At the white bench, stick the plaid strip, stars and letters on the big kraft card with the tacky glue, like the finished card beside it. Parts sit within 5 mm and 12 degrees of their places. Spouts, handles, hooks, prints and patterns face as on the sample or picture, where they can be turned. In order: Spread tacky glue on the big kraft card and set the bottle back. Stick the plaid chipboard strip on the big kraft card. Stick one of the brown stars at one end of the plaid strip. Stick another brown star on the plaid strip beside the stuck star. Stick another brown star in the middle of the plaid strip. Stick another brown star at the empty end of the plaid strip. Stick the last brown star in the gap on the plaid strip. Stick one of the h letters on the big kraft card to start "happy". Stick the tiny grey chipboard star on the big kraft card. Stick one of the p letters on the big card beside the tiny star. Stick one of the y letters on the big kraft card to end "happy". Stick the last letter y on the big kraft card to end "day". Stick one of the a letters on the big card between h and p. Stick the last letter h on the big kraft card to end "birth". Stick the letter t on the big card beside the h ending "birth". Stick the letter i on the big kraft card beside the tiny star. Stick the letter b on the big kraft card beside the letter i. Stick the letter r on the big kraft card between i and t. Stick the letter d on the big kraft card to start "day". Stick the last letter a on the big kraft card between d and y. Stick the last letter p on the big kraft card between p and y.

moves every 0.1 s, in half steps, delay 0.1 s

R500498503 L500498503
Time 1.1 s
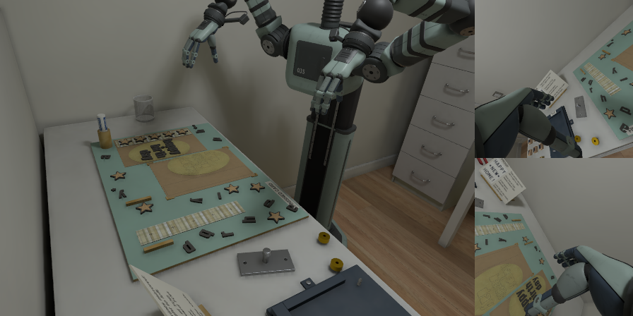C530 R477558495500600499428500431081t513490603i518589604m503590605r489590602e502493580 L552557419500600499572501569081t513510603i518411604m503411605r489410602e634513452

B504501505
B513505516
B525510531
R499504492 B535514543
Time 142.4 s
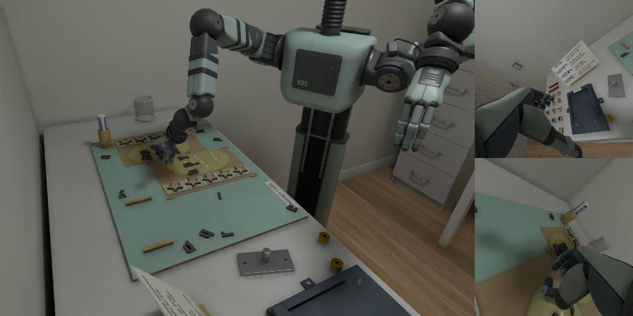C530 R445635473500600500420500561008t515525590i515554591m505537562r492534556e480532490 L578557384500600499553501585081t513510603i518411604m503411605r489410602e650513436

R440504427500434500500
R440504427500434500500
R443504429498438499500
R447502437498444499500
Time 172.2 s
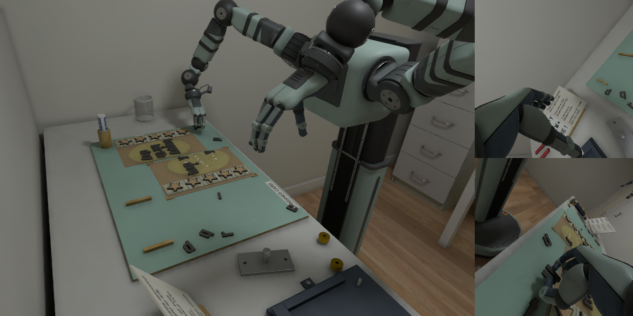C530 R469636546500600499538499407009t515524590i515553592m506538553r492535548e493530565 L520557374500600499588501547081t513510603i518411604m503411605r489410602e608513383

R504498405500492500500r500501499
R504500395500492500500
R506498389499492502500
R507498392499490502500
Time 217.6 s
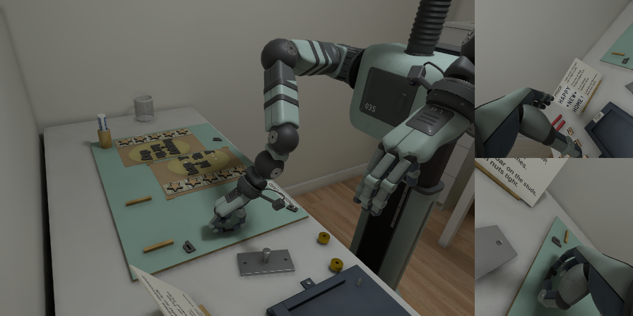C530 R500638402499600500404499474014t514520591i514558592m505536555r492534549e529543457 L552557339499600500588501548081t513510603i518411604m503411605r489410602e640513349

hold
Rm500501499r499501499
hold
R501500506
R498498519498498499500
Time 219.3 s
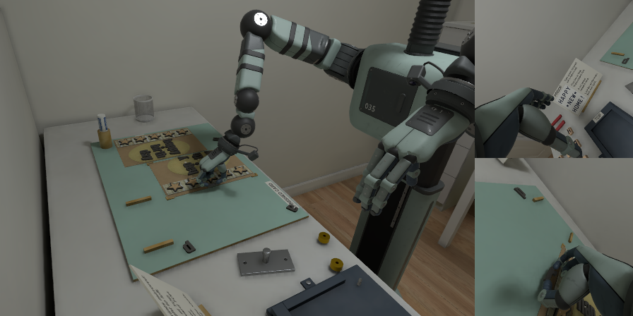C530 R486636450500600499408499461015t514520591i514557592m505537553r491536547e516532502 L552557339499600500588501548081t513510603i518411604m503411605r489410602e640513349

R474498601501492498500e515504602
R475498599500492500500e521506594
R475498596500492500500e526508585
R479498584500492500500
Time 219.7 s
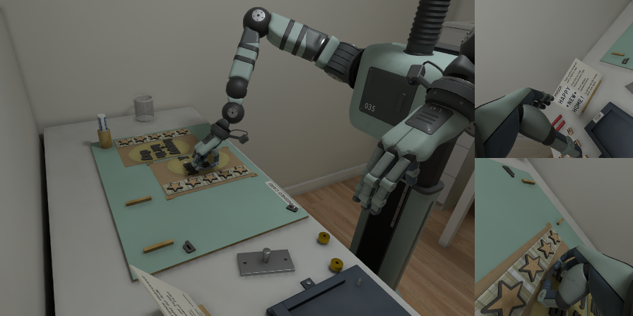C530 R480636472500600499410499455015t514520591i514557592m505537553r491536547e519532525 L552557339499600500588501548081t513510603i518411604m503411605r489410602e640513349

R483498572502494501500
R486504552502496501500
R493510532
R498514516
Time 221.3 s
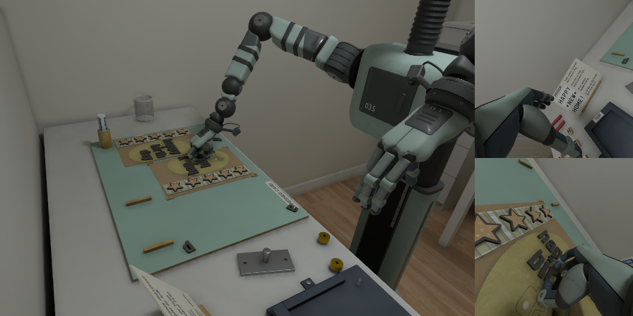C530 R475641490500600499413499450016t514519591i514558592m505537553r491536547e523537537 L552557339499600500588501548081t513510603i518411604m503411605r489410602e640513349

Rt500498500
Rt499496500i499505500
Rm500500502r500499502
Rt500499500m500500505r500499504
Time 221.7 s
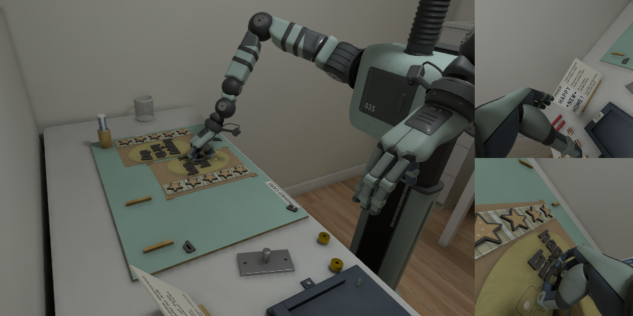C530 R475641490500600499413500450019t514517591i514560592m505537553r491536547e523537537 L552557339500600500588501548081t513510603i518411604m503411605r489410602e640513349

Ri500501500m500499506r500498505
R500492500m500499506r500499505
R500482500r500500504
R502478487m500500503
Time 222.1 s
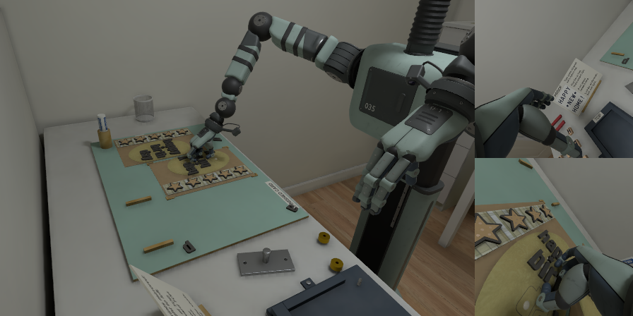C530 R475640490500600499413499450021t514516591i513563592m505536560r491534553e524536538 L552557339500600500588501548081t513510603i518411604m503411605r489410602e640513349

R504482468
R502488444500498500500
R503494420500496500500
R503498404500496500500
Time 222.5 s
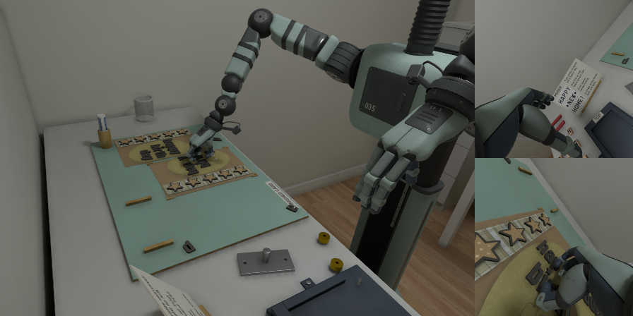C530 R475637483500600499414499450021t514516591i514563592m505536562r491534555e522534533 L552557339499600499588501548081t513510603i518411604m503411605r489410602e640513349

R503498397500496500500
R504498395500494500500
R504498395e483510414
R505498398499496502500
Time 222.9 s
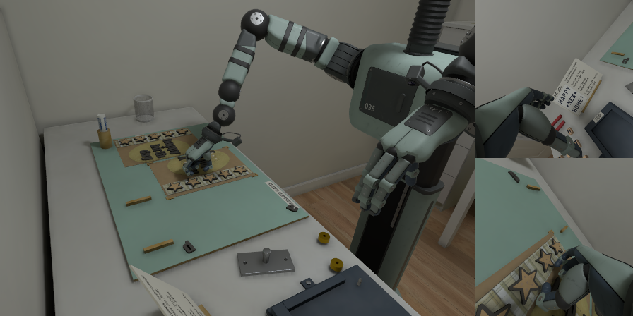C530 R475637458500600499416500446021t514516591i514563592m505536562r491534555e515534510 L552557339500600500588501548081t513510603i518411604m503411605r489410602e640513349

R503498397499494502500
R503498397500494500500
R503498394500496500500
R503498397500496500500
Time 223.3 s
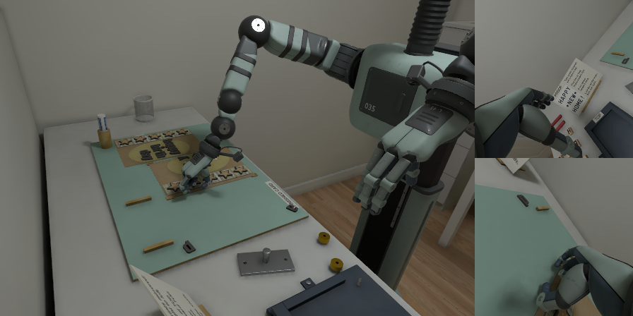C530 R476637434500600499418500443021t514516591i514563592m505536562r491534555e515537491 L552557339499600500588501548081t513510603i518411604m503411605r489410602e640513349

R503498397500494500500
R503498397499494502500
R502498401499496502500
R502498408500496500500
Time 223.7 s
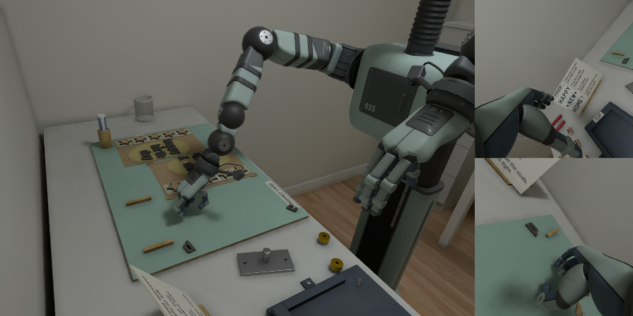C530 R476637411500600499420500440021t514516591i514563592m505536562r491534555e519543473 L552557339499600500588501548081t513510603i518411604m503411605r489410602e640513349

R503496420500496500500
R503496437
R502496454499498502500
R502498471
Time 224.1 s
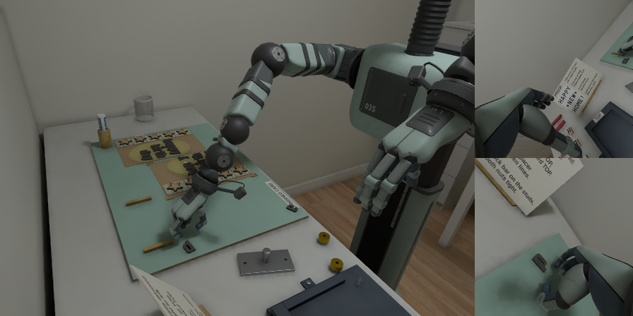C530 R476637396500600500421500438021t514516591i514563592m505536562r491534555e524548463 L552557339499600500588501548081t513510603i518411604m503411605r489410602e640513349

R501498483
R500498490
hold
hold
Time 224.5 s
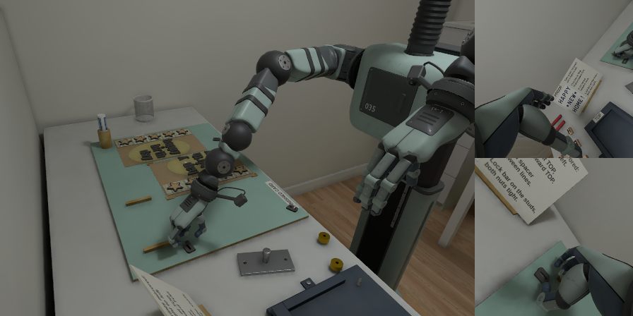C530 R476636390500600499422500438021t514516591i514563592m505536562r491534555e527551458 L552557339499600500588501548081t513510603i518411604m503411605r489410602e640513349

hold
hold
R502510504t500502500i500498500
R502520504t500503499i500497499
R500522503500498500500t501510497i502490497m500500498r500500499
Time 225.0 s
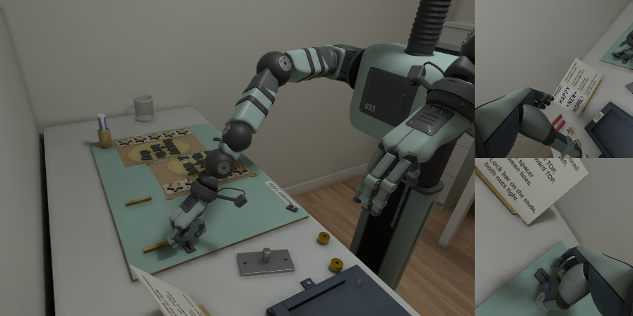C530 R476637390500600499422499438021t514516591i514563592m505536562r491534555e527552458 L552557339499600500588501548081t513510603i518411604m503411605r489410602e640513349

R500520503t500502500i500498500m499500500r501499501
R503516502t500506498i501493498m500500499r501500500
R503510502t500497501i499503501m500500501r500500501
hold
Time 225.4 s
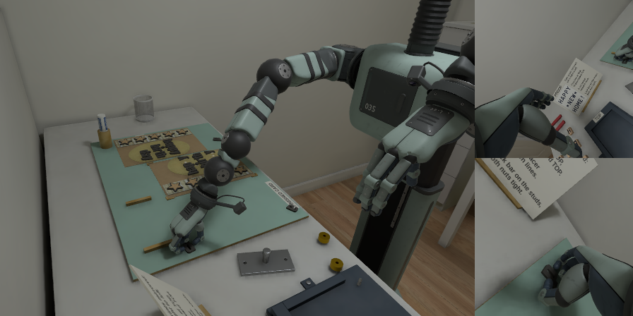C530 R476642390500600500422500437010t514523589i515556590m505536561r492534555e527556457 L552557339499600500588501548081t513510603i518411604m503411605r489410602e640513349

hold
Rt500497501i500503502
hold
Rt500500501i500500501
Rt500504500i500496501
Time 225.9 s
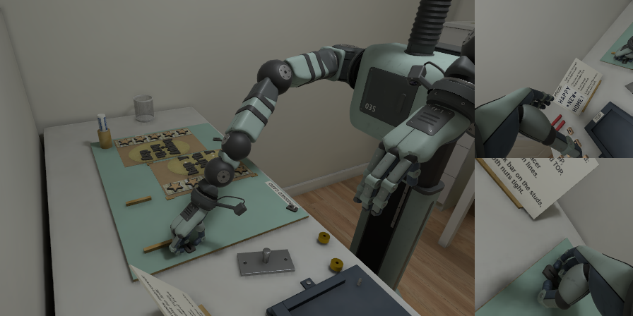C530 R476642390500600499422499437015t514519591i515558591m505536562r491534555e527556457 L552557339499600500588501548081t513510603i518411604m503411605r489410602e640513349

Rt500505500
Ri500495501
Rt500503500i500495500
Ri501495500
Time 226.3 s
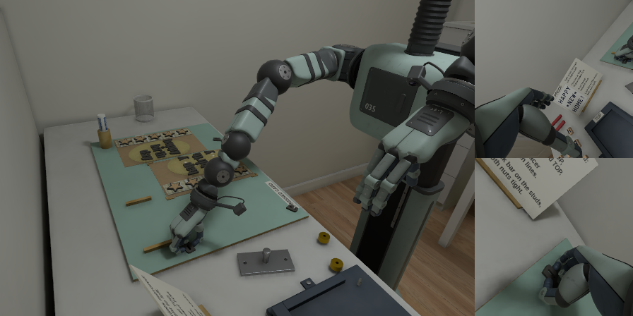C530 R476642390500600499422499437009t514524591i515554592m505536562r491534555e527556457 L552557339499600500588501548081t513510603i518411604m503411605r489410602e640513349

Rt500499499i500499499
Rt500502498i500497498m500500499r500500498
Rt501505497i501495497m500500497
Rt501505498r500500497
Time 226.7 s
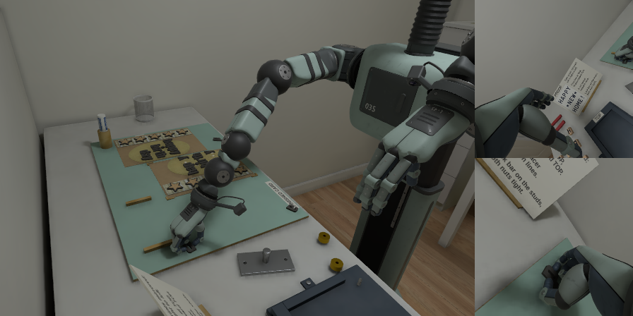C530 R476643390500600499422499437008t514524590i515553591m505536561r491534554e527556457 L552557339499600500588501548081t513510603i518411604m503411605r489410602e640513349

Rt501506498i501494498m500500497
R502494504m500500497r500500498
R502488504r500500498
R500480503m500500497r500500498
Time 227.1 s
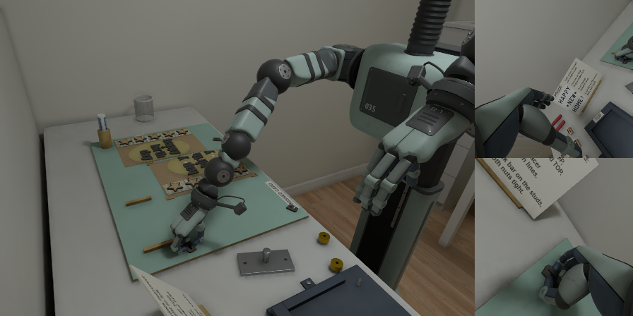C530 R476642390500600500422500437008t515524590i515553591m505536557r491534552e527555458 L552557339499600500588501548081t513510603i518411604m503411605r489410602e640513349

R500474503
R500474503m500500497r500501498
R502482504
R500490503
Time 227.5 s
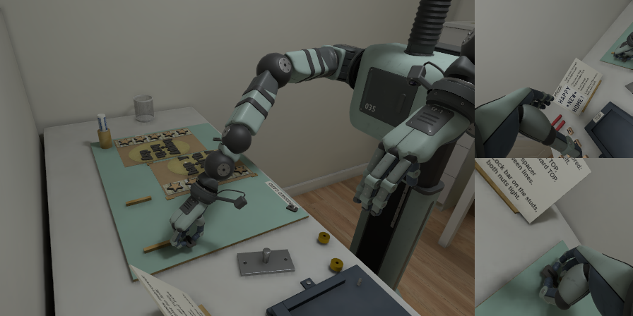C530 R476637390500600500422500437008t515524590i515553591m505536554r491535549e527552458 L552557339499600500588501548081t513510603i518411604m503411605r489410602e640513349

R500496503m500501499r500501498
hold
hold
R503498520500494500500
R504498541500486500500e474484541
